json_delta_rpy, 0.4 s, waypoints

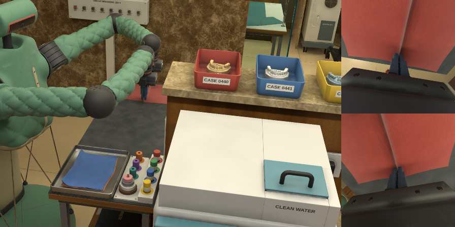R 548 309 15, 0 0 -100, 97 23 0, 2. L 512 458 16, 0 0 -100, -97 -22 0, 2. Base. Camera 1360 -1414 998, -32 81 -49, 92 39 4

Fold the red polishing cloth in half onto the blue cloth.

{"right": {"position": {"x": 0.0, "y": 0.3, "z": 28.8}, "rotation": {"roll": -0.1, "pitch": 0.1, "yaw": 0.5}, "grip": 0.00}, "left": {"position": {"x": -1.1, "y": -0.2, "z": 28.5}, "rotation": {"roll": -0.1, "pitch": 0.0, "yaw": 0.8}, "grip": 0.00}, "base": {"forward": 0.1, "left": 0.0, "turn_left": 0.0}}
